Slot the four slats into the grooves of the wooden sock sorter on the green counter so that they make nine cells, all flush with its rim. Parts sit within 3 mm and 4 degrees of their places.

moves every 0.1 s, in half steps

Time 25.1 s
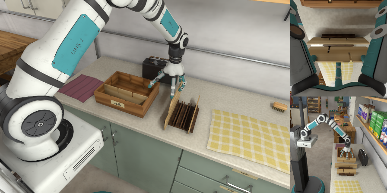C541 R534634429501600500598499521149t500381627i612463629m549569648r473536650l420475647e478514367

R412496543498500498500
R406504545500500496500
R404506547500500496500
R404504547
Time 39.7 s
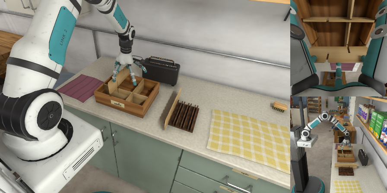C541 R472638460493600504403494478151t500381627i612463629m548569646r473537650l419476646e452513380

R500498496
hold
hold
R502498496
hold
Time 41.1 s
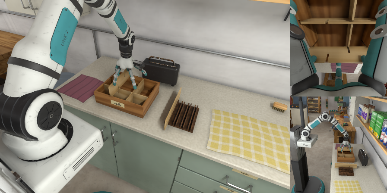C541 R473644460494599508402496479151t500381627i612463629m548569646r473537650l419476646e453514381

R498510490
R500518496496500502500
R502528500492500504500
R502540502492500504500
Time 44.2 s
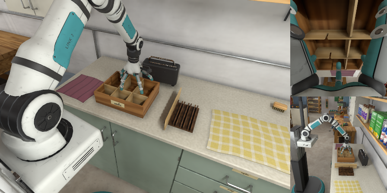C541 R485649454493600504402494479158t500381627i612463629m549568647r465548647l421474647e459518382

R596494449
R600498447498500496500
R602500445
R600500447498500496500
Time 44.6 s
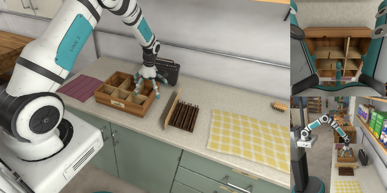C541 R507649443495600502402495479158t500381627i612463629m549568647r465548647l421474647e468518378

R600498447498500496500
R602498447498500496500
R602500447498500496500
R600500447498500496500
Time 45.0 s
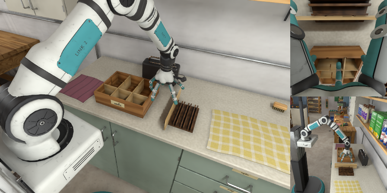C541 R529649432497600501402497479158t500381627i612463629m549568647r465548647l421474647e478520373

R598502449498498496500
R594504451498500496500
R582508457500500496500
R566510465500500496500
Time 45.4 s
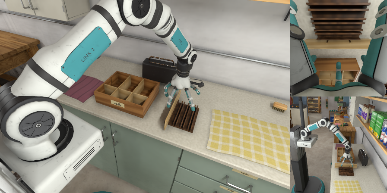C541 R548650423499600500402499479158t500381627i612463629m549568647r465548647l421474647e487525368

R544510476
R526508484
hold
R502500496
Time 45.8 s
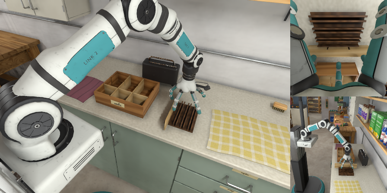C541 R553652420500600500402500479158t500381627i612463629m549568647r465548647l421474647e491528367

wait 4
R498496500
hold
R498498500
hold
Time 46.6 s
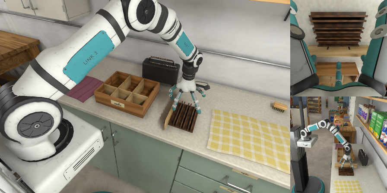C541 R553652420500600500402500479158t500381627i612463629m549568647r465548647l421474647e491528367

hold
R498502498
R496508500
R496520500
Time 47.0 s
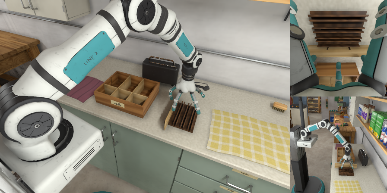C541 R553654421500600500402500479158t500381627i612463629m549568647r465548647l421474647e491528368

R496528500
R496530500
R494524500
R494514502
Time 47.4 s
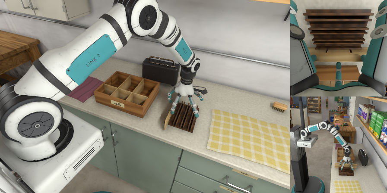C541 R552660421500600500402500479158t500381627i612463629m549568647r465548647l421474647e492532369

R492508500
hold
hold
hold
Rr508489500
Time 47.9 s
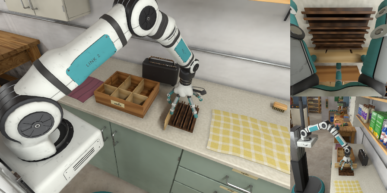C541 R551660421500600500402500479158t500381627i612463629m549568647r465548647l421474647e492532370

Rr507490501
Rr507491501
Rr506491501
Rr507490500
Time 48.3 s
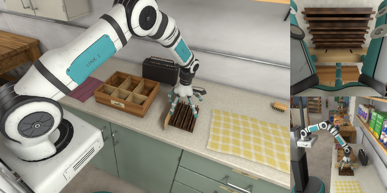C541 R551660421500600500402500479150t500381627i612463629m549568647r473537648l421474647e492532370

Rr507490500l499500500
Rm499501499r508489499l498501500
Rm498503499r507490498l497503500
Rm497505498l495505499
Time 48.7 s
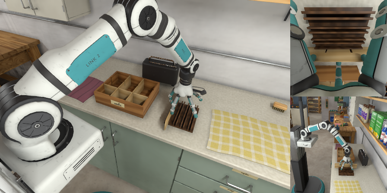C541 R551660421500600500402500479147t500381627i612463629m550566647r475535650l421472647e492532370

Rm497507498l495506498
Rm496509498l494507498
hold
R500496498
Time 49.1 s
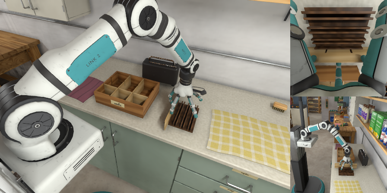C541 R551660421500600500402500479149t500381627i612463629m548568646r474536650l420475647e492532370

R500490498
R500480498
R498458498
R498436500
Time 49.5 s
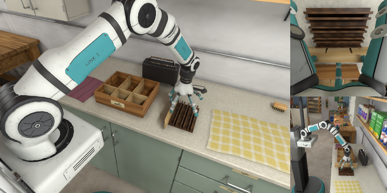C541 R551658421500600500402500479150t500381627i612463629m548569646r473537650l420476646e491530369

R496416500500502500500
R490408502500504500500
R476416510500514500500
R456438518502528500500
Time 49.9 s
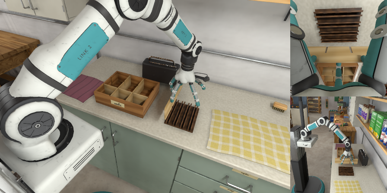C541 R549638422501600500401501484150t500381627i612463629m548569646r473537650l420476646e485519365

R432464527502542500500
R412486535502554502500
R398498543502560502500
R394504545504564500500
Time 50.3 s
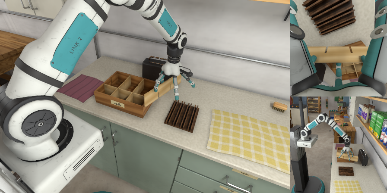C541 R531634430501600502402500521150t500381627i612463629m548569646r473537650l420476646e476512366

R392504547504566500500
R390506549504566502500
R390506553506564504500
R388506555506564504500
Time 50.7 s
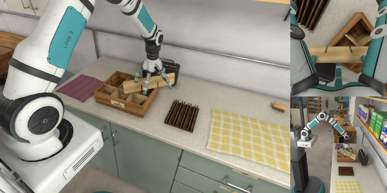C541 R507636442502600504424499565150t500381627i612463629m548569646r473537650l420476646e465509371

R387506557506564504500
R391504559506564504500
R404504553504558504500
R420502545504548504500
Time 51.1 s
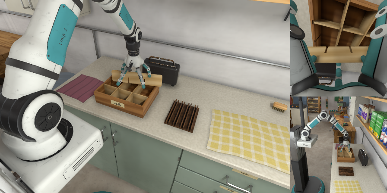C541 R484637454503600506461495592150t500381627i612463629m548569646r473537650l420476646e455510376

R444502532504534504500
R466500518504522502500
R484498506
hold
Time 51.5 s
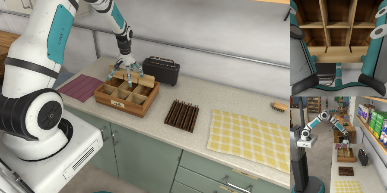C541 R475638460503600508479493598150t500381627i612463629m548569646r473537650l420476646e451511379

hold
hold
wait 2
R502496496
hold
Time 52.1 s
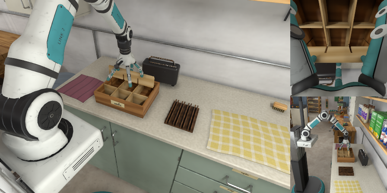C541 R475638460503600508478493597150t500381627i612463629m548569646r473537650l420476646e451511379

R502498496
hold
hold
R502506496
R502514496502502502500
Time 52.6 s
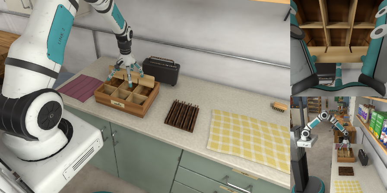C541 R476639460503600508478493597150t500381627i612463629m548569646r473537650l420476646e451511379

R502518496
R502516496502500502500
R502514496504500502500
R504510496504500504500
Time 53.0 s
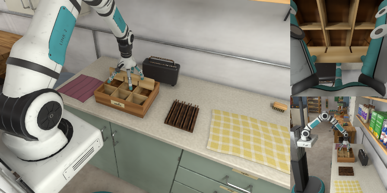C541 R476643460501600510479491597150t500381627i612463629m548569646r473537650l420476646e452513380

R506508494502500506500
R506510494
R502518496500500498500
R498528498498500492500
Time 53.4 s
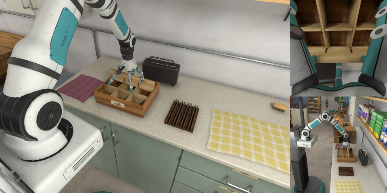C541 R477646459499599510479490597150t500381627i612463629m548569646r474538650l420476647e454514381

R496538500498500492500
R496546498498500496500
R498550498
R500546498
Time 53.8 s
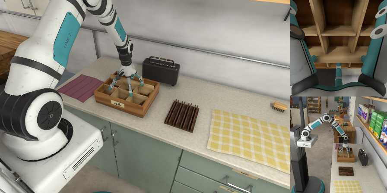C541 R476656459503600508479492597150t500381627i612463629m548569646r473537650l420476647e453520386

R500534498
R500522496
R500510496
hold
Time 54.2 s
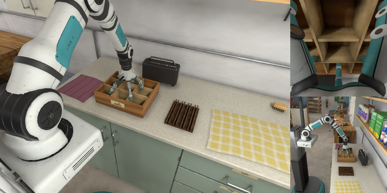C541 R476662459503600509479492597150t500381627i612463629m548569646r473537650l420476646e454523388

hold
Rm502497502r491513500l501496501
Rm503496502r490514500l502494501
Rm504494502r489515500l503493501
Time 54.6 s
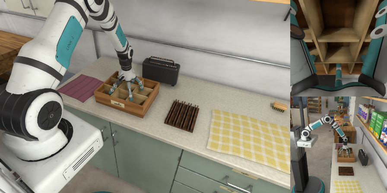C541 R476662459503600509479492597158t500381627i612463629m551567647r466548650l420471647e454524388

Rm500498500r495506498l501500500
Rm498502500r500499498l499503500
Rm498503499r501498498
Rr502497498l499502499
hold
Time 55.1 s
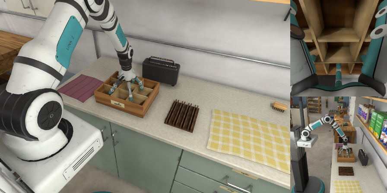C541 R476662459503600509479492597158t500381627i612463629m550567647r465549648l420473647e454524388

hold
hold
R500492496
R500484496
R500466494
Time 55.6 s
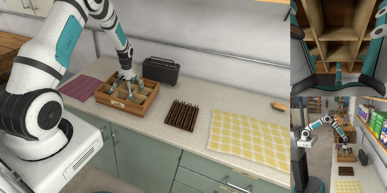C541 R476660459503600509479492597158t500381627i612463629m550568647r466548647l420474646e454523388

R500450492502500500500
R498430490506500498500
R496416486512500496500
R494410480518500494500
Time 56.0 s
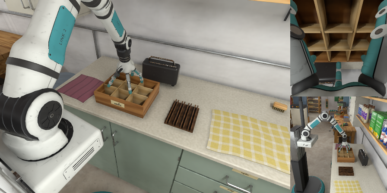C541 R475644457505599516479486597158t500381627i612463629m550568647r466548647l420474646e451512380

R494414474524500492500
R494416472530500490500
R494418472532500490500
R494426474530500492500
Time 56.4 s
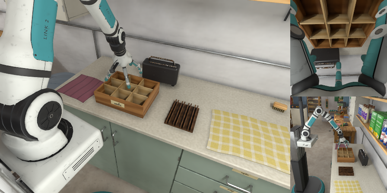C541 R474626453512592537477466591158t500381627i612463629m550568647r466548647l420474646e446497363

R494438478526500494500
R496456484518500494500
R498472488510500496500
R500486494
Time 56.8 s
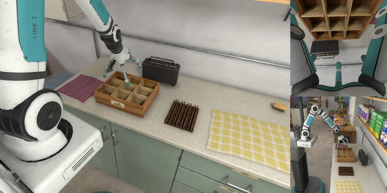C541 R473618450515587547476457587158t500381627i612463629m550568647r466548647l420474646e443491352

R502494496502500500500
hold
hold
hold
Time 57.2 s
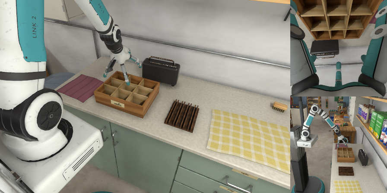C541 R473618450515587548476456587158t500381627i612463629m550568647r466548647l420474646e443491351

hold
hold
hold
hold
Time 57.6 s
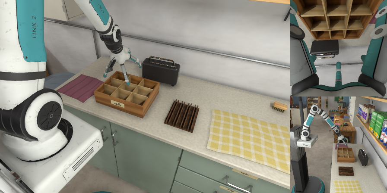C541 R473618450515587548476456587158t500381627i612463629m550568647r466548647l420474646e443491351

hold
hold
hold
hold
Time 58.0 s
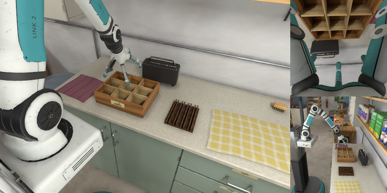C541 R473618450515587548476456587158t500381627i612463629m550568647r466548647l420474646e443491351

done
